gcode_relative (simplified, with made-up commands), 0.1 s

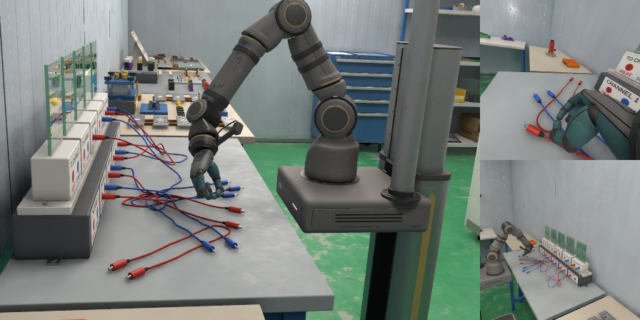R 372 194 56, -42 35 -84, 64 77 0, 0, tips 15 32 90, 16 47 91, 5 36 63. Base. Camera 502 1276 439, -16 -95 -26, -99 15 5

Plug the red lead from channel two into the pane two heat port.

G91 G1 X-1.0 Y0.8 Z-2.4
